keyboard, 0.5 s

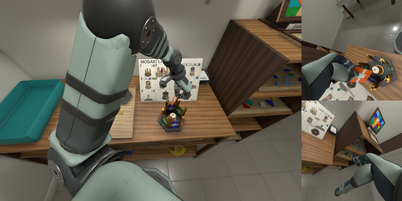R 402 262 81, 0 100 0, 55 -1 84, 81, tips 13 -10 103, 18 89 104, 3 90 105, -11 90 102. L 134 423 350, -16 98 14, -93 -20 30, 0, tips 12 -31 104, 18 -45 105, 3 -44 105, -8 -36 47. Base. Head 33 53. Camera 684, 0 80 60, 100 0 0

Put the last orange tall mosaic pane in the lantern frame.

L> d50 f24 s35 e8 j1 x1 thumb -1 0 0
